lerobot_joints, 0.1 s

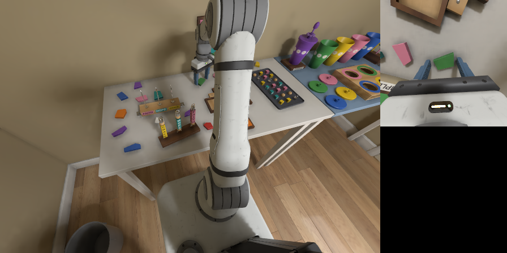R joints 14 28 94 0 57 142, 600 -131 19, 0 0 -100, -41 91 0, 66. Torso joints 307. Camera -8 128 527, 54 -18 -82, -31 -95 0
{"j1.pos": 13.7, "j2.pos": 28.5, "j3.pos": 94.3, "j4.pos": 0.0, "j5.pos": 57.2, "j6.pos": 142.4, "grip.pos": 60, "t1.pos": 306.9}

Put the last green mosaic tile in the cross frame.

{"j1.pos": 13.7, "j2.pos": 28.4, "j3.pos": 94.2, "j4.pos": 0.0, "j5.pos": 57.3, "j6.pos": 142.4, "grip.pos": 41, "t1.pos": 306.9}
